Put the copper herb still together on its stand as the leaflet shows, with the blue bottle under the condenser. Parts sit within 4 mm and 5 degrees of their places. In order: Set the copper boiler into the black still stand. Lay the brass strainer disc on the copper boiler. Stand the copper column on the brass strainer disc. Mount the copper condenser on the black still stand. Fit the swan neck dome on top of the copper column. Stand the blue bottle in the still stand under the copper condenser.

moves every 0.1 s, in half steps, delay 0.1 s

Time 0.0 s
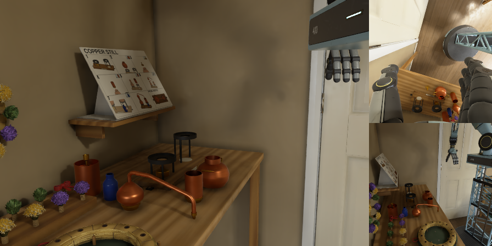C510 R640510533500600500486500401152t500408676i530590678m500590678r470590678e598347479

hold
R489506498t500503500i500497500m500497500r500497500
R472514497500498500500t500507500i500493500m500493500r500493500
R444526492500490500500t500510500i500490500m500490500r500490500
R418536488500480500500t500510499i500490499m500490499r500490499
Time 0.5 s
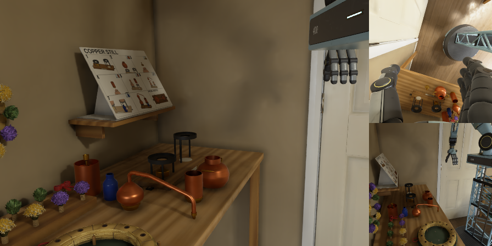C510 R635513533500600500489500401144t500415677i530583679m500583679r470583679e596348480

R411538486500470500500t500509499i500490499m500490499r500490499
R414536488500464500500t500507500i500490500m500490500r500490500
R425530489500460500500t500507500i500490500m500490500r500490500e487506506
R432528489499460502500t500507500i500489500m500489500r500489500e491506506
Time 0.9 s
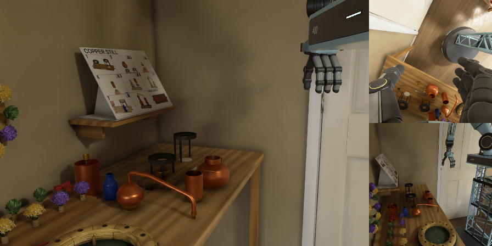C510 R617520530500600500513500401122t500424676i530570678m500570678r470570678e591349482

R438524490499460502500t500507500i500489500m500489500r500489500e490506508
R440522492500460500500t500508499i500489500m500489500r500489500e488508509
R441522493500460500500t500508499i500495500m500495500r500495500e489508507
R444522492500460500500t500509500i500495500m500495500r500495500e486510508
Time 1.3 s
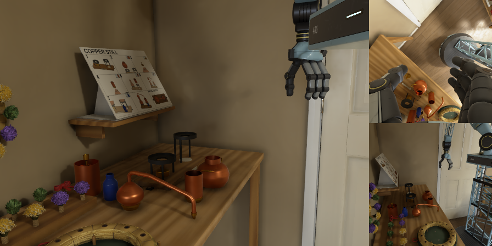C510 R605525529501600500540499409101t500433676i530558678m500558678r470558678e588351483

R444520492500460500500t500509500i500496500m500496500r500496500e485510510
R442520491500460500500t500499500i500499500m500499500r500499500e483510509
R444522492500460500500t500506500i500495500m500495500r500495500
R444522492499460502500t500501500i500499500m500499500r500499500
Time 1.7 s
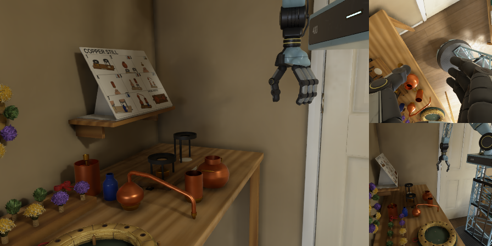C510 R595529527501600499562499422093t500438676i530555678m500555678r470555678e585352485

R446518493500460500500t500505500i500499500m500499500r500499500
R446520493500460500500t500504500i500498500m500498500r500498500
R445520490500458500500t500513500i500494500m500494500r500494500
R446520493500460500500t500501500i500501500m500501500r500501500
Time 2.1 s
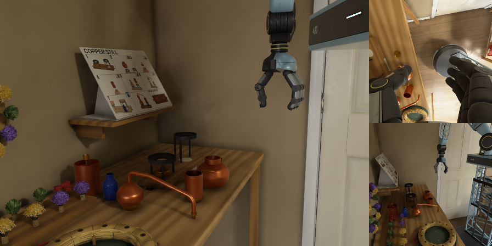C510 R582534526501600499584498446083t500444676i530551678m500551678r470551678e579356487

R446520493500460500500t500502500i500501500m500501500r500501500
R447520491500460500500t500497500i500503500m500503500r500503500
R447522491500460500500
R449520492500460500500
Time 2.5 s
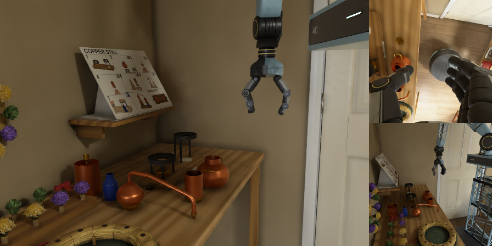C510 R572538524502600500595498469083t500446676i530552678m500552678r470552678e574358488

R449520492500460500500i500501500m500501500r500501500
R447520491500460500500
R447522491500460500500
R446522493500460500500
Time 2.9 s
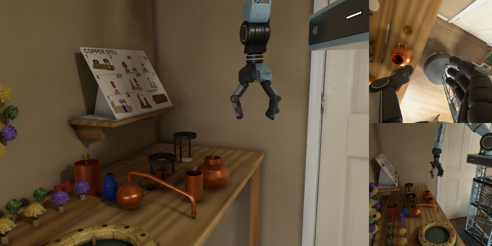C510 R562542523502600500600498497085t500445676i530553678m500553678r470553678e567362490

R449522492500460500500
R449522492500460500500
R449522492500460500500
R449524492500460500500e471522506
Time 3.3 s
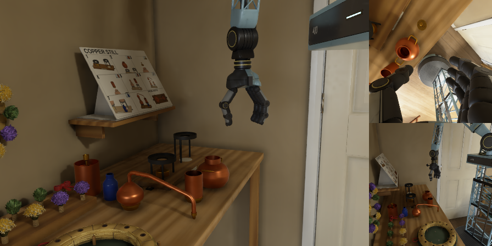C510 R551547522503600500597497525085t500445676i530553678m500553678r470553678e560366491

R449526492500460500500e470524507
R449526492502460501500e466524505
R449526492502460501500e463524503
R449528492500460500500e463526503
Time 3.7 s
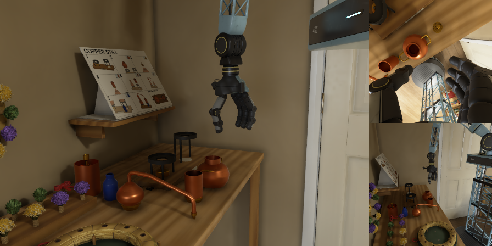C510 R541552520503600501585497552085t500445676i530553678m500553678r470553678e553371492

R449530492500460500500e461530502
R450536491500460500500e460534504
R449548492502460501500e456544506
R451562492502462501500e453558511
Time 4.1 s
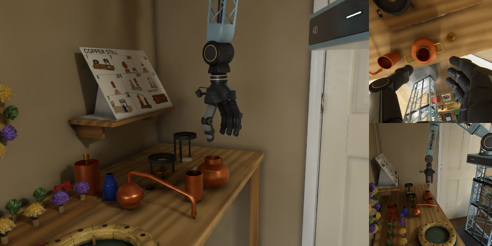C510 R530559519502600502567497574085t500445676i530553678m500553678r470553678e545377493

R465566495502472501500e457560514
R483558497e468552514
R496538500e482534510
R501518498500500500500e492516505
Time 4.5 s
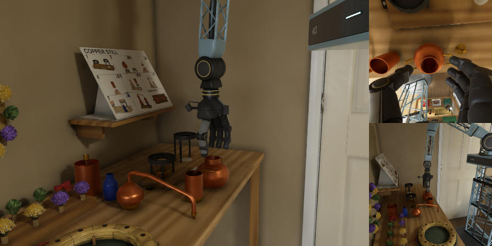C510 R524572518502600503554497584085t500445676i530553678m500553678r470553678e537388495

Re497502501
hold
hold
R500502500i500499500m500499500r500499500
R500514496t500504500i500496500m500496500r500496500
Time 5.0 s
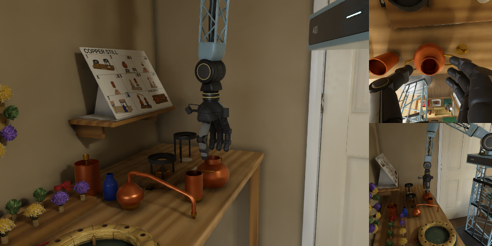C510 R524573518502600503554497584085t500445676i530553678m500553678r470553678e536390496

R501528494t500505500i500495500m500495500r500495500
R501538494
R501538498i500499500m500499500r500499500
R501524498t500508499i500495500m500495500r500495500
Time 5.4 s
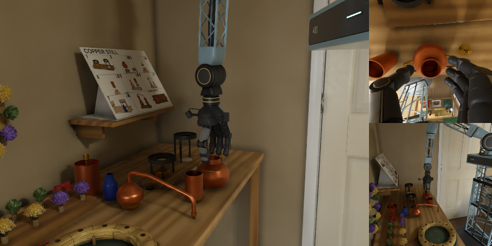C510 R524578517502600503554497584077t500448676i530549678m500549678r470549678e534395497

Rt500501500i500499500m500499500r500499500
hold
Rt500498500
hold
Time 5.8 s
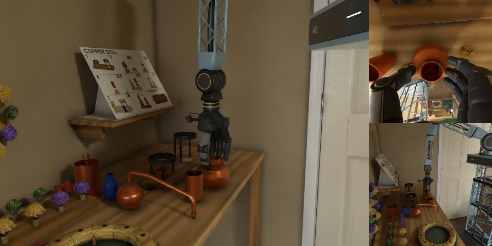C510 R524581517502600503554497584073t500451676i530547678m500547678r470547678e532397498

hold
R500502500t500504500i500496500m500496500r500496500
Rt500507500i500493500m500493500r500493500
Rt500510500i500490500m500490500r500490500
Rt500512500i500489500m500489500r500489500
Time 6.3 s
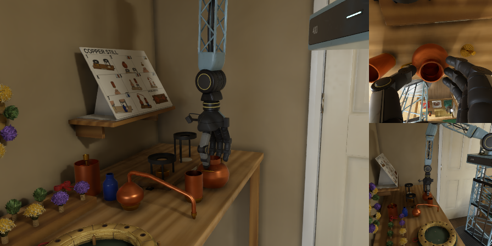C510 R524581517502600503554497584065t500454676i530543678m500543678r470543678e532398498

Rt500512500i500488500m500488500r500488500
R501500498t500512500i500488500m500501500r500488500
Rt500499500i500488500r500488500
Rt500505499i500499500m500495499r500499500
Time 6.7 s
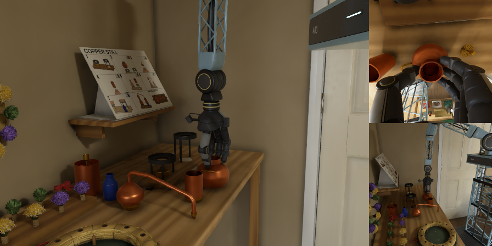C510 R524581517502600503554497584054t500463677i530529678m500540679r470528678e532398498

Rt500515495i500496498m500486497r500497498
Rt500527492i500492497m500484497r500493497
Rt500529490i500489496m500483496r500490496
R502498501i500489497m500481496r500490497
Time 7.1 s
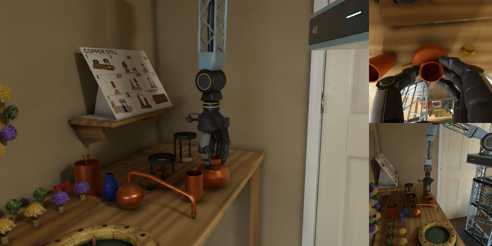C510 R524581517502600503554496584050t500465676i530527677m500539678r470526677e532398498

R501484503m500479495r500491498
R499462502500498500500
R489436503500486500500m500478495r500492498
R476422504500474500500
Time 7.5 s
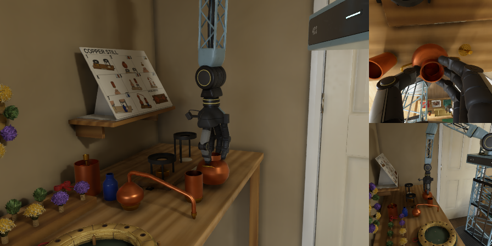C510 R524576517502600503553496585050t500466675i530526677m500540679r470525677e533395497

R469428509500466500500e532444486
R466442510500462500500e532460494
R466452510500460500500e530470497
R464454509500460500500e527474498
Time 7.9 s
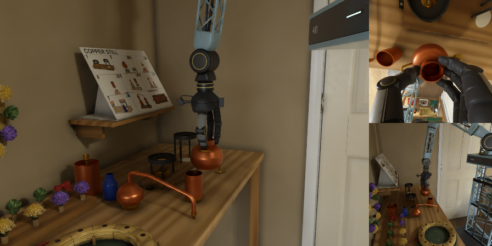C510 R518563519501600504531496595050t500466675i530526677m500540679r470525677e538383493

R464458509500460500500e526478499
R463462510500460500500e526484504
R463466510499460502500e526488507
R462468509499462502500e525492508
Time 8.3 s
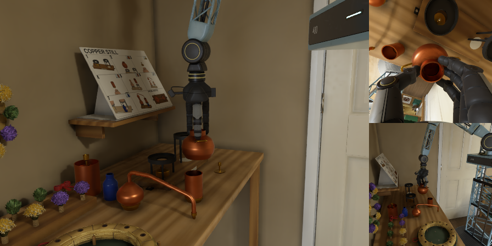C510 R510555521501600504502496600050t500466675i530526677m500540679r470525677e543379493

R459472513500462500500
R457476514500460500500
R457482514500460500500
R457484514499460502500
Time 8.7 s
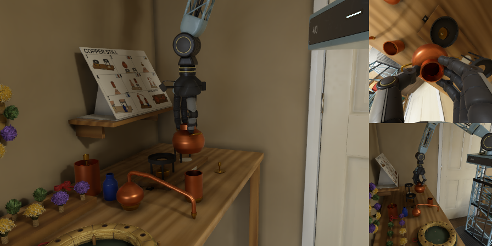C510 R502550524500600504474496597050t500466675i530526677m500540679r470525677e547378495

R455488512499460502500
R454492514500462500500
R451494515502462501500
R448496516502462501500e508528521
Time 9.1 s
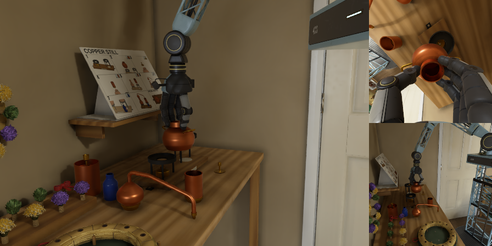C510 R493549527499600503449497586050t500466675i530526677m500540679r470525677e550381498

R453498516502460501500e509534524
R455502517499462502500e504536524
R454506514499464502500e498536520
R461512511502470501500e494536517
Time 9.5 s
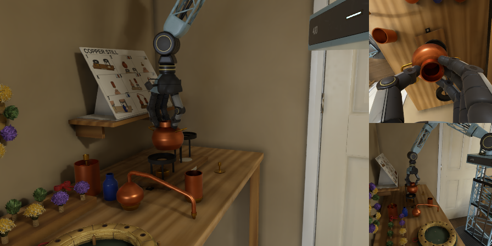C510 R483549530498600502427497568050t500466675i530526677m500540679r470525677e551387503

R475522506502480501500e492534514
R489528503i500491498m500477494r500493499
R497520501499496502500
hold
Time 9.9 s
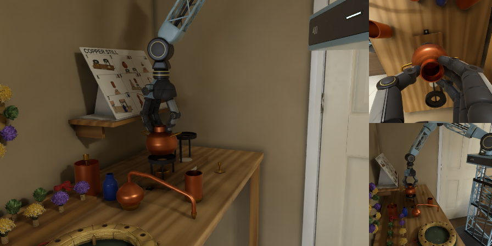C510 R478555532497600502419496559050t500466675i530526677m500540679r470525677e549395506

hold
hold
hold
R501504494503502502500
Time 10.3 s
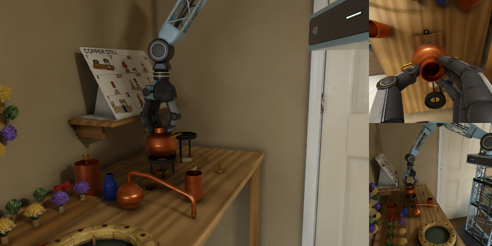C510 R478555532497600502419496558050t500466675i530526677m500540679r470525677e549395506

R503508490505502503500
R505512489505502503500
R501512494
R502514497
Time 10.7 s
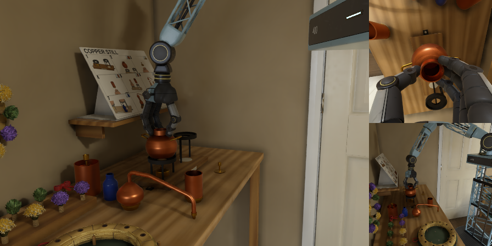C510 R479557530495600505420493559050t500466675i530526677m500540679r470525677e546395504

R501514498502500501500
hold
R501502498
hold
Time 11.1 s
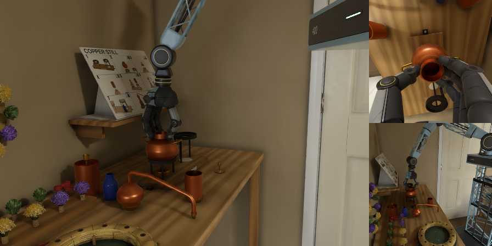C510 R479560530494600506420492559050t500466675i530526677m500540679r470525677e545396504

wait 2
Rt500513497i500496499m500488497r500496499
Rt500500499i500499500m500499500r500499500
Rt500499500i500501500m500501500r500501500
hold
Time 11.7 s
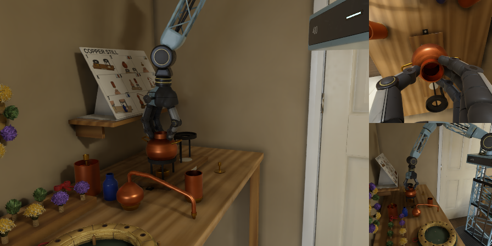C510 R479560530494600506420492559053t500464675i530526677m500541679r470525677e545395504

Rt500501500i500501500m500501500r500501500
Rt500499500i500501500m500501500r500501500
Rt500496500i500506500m500505500r500506500
Rt500490500i500515500m500508499r500515500
Rt500488500i500518500m500509499r500520500
Rt500489500i500514500m500508499
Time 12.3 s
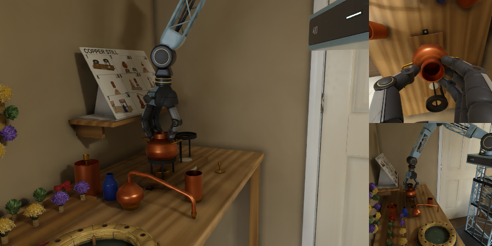C510 R479559530494600506420492559066t500458676i530537678m500547678r470536678e545395504

Rt500494500m500504500
R498496499m500501500
R500480500m500498500
R502462504m500497500
